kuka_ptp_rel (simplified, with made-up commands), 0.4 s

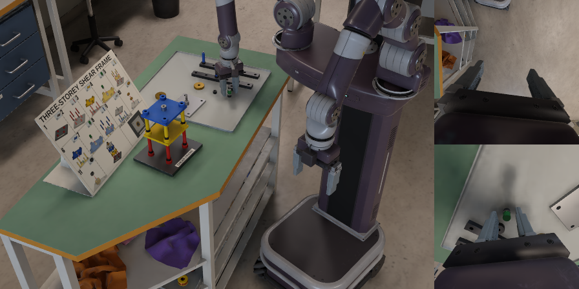R joints 82 34 57 95 0 -6 30, 96 -439 811, 0 0 -100, 93 -37 0, 38. L joints 4 31 8 103 0 38 -4, 461 213 1035, 0 0 -100, 0 100 0, 94. Torso joints 792. Base. Camera 1354 778 2031, -53 -55 -65, -70 71 -2

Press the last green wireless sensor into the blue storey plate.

R: PTP_REL {A1 -0.04, A2 0.23, A3 -0.06, A4 -0.17, A5 0.40, A6 0.16, A7 -0.35}
R: GRIP(0.3)
